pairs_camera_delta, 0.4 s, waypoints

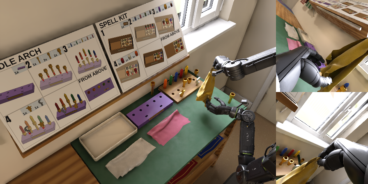R 401 -127 1178, -2 32 95, -4 -95 32, 0, tips 11 39 103, 19 43 106, 3 41 107, -11 38 102, -24 40 92. L 416 43 1277, -43 -63 65, 90 -31 30, 40, tips 12 -13 105, 18 -65 105, 3 -66 105, -11 -66 102, -24 -67 92. Base. Camera 1091, 0 -70 -72

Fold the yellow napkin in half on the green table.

R: position x=+0 y=+1 z=+0 thumb thumb_x=+7 thumb_y=+36 thumb_z=-26 index index_x=-4 index_y=-25 index_z=-14 middle middle_x=+3 middle_y=-15 middle_z=-10 ring ring_x=+0 ring_y=+0 ring_z=+0 little little_x=+0 little_y=+0 little_z=+0 | L: position x=-10 y=-14 z=+14 rotation rx=-0.1 ry=+0.0 rz=-0.3 grip=+1 thumb thumb_x=+0 thumb_y=+0 thumb_z=+0 index index_x=+0 index_y=+0 index_z=+0 middle middle_x=+0 middle_y=+0 middle_z=+0 ring ring_x=+0 ring_y=+0 ring_z=+0 little little_x=+0 little_y=+0 little_z=+0 | base forward=+0 left=+0 turn_left=+0.0
